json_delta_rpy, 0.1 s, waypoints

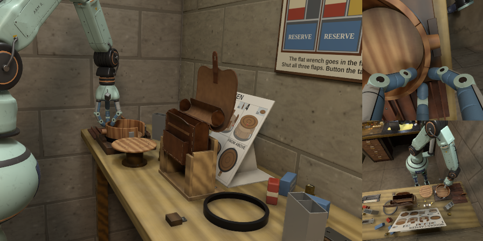R 390 215 76, 0 -3 -100, -59 80 -2, 20, tips 0 -18 147, 16 9 147, -15 9 147. Base. Camera -121 -909 377, 60 77 -23, 79 -61 4

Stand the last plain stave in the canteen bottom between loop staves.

{"arm": {"position": {"x": 6.1, "y": 7.9, "z": 20.0}, "grip": 0.18, "thumb": {"thumb_x": 0.0, "thumb_y": -2.2, "thumb_z": -0.1}, "index": {"index_x": 2.3, "index_y": 1.4, "index_z": 0.1}, "middle": {"middle_x": -3.3, "middle_y": 1.6, "middle_z": 0.0}}, "base": {"forward": -0.7, "left": -0.1, "turn_left": 0.0}}
